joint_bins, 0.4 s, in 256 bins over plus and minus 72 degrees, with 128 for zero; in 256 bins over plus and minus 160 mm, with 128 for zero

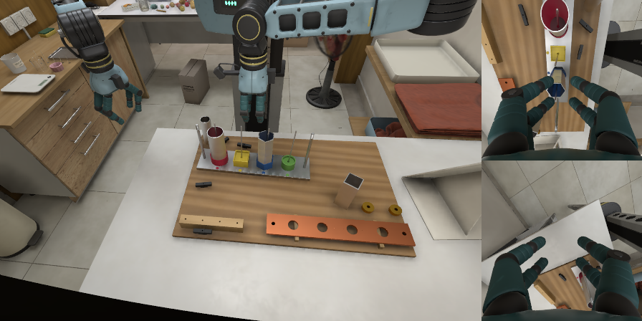R joints 74 90 -87 132 82 -81 -113, 336 -328 194, -1 0 -100, -91 41 1, 45, tips 19 -31 131, 19 31 131, -19 30 131, -19 -30 131. L joints 91 27 -100 124 -95 82 -81, 319 35 207, 1 1 -100, -100 -2 -1, 23, tips 19 20 131, 19 -19 130, -19 -19 130, -19 19 130. Torso joints 785. Base. Camera 816 97 608, -63 -14 -76, -16 99 -4

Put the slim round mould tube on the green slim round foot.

128 128 128 128 128 128 128 103 128 128 128 128 128 128 128 128 128 128 128 128 120 95 125 109 122 126 148 58 128 129 129 128 125 129 128 125 129 128 131 129 128 128 128 128
